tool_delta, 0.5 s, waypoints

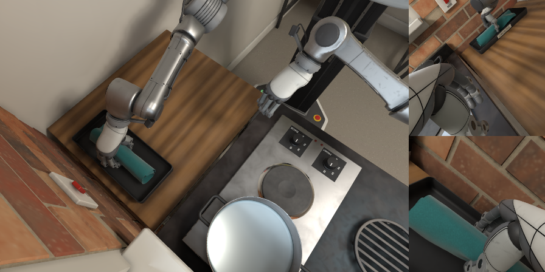R -262 737 240, 0 100 0, -61 0 -79, 40, tips 14 21 134, 25 77 136, 6 76 135, -11 77 132. L 199 623 370, 0 100 0, 76 -1 64, 30, tips 15 -27 134, 25 -74 135, 6 -74 135, -11 -75 132. Base. Camera 1620, 0 92 39, 100 0 0

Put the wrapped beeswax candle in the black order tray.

R500499496500500500527t498489500i500515500m500517500r500516499 L500500500500500500499t500501500i500499500m500500500r500500500 B500500500
